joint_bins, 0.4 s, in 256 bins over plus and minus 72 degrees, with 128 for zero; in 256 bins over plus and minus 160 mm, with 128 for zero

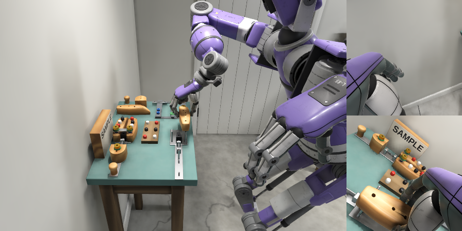R joints 137 38 -120 143 -135 80 -67, 402 -86 98, 0 -1 -100, 100 1 0, 36, tips 15 21 124, 24 72 125, 6 72 125, -10 42 56. L joints 129 120 -53 128 102 -93 21, 269 441 332, 0 0 -100, -98 -18 0, 96, tips 15 12 123, 21 -106 124, 4 -106 125, -13 -107 122. Torso joints 364. Base. Camera 438 709 573, 1 -85 -52, -100 -1 0

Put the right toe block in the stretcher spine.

127 128 127 127 126 128 128 57 128 128 128 128 128 128 128 128 128 128 129 128 128 128 128 128 128 128 128 255 128 128 128 128 128 128 128 128 128 128 128 128 128 128 128 128
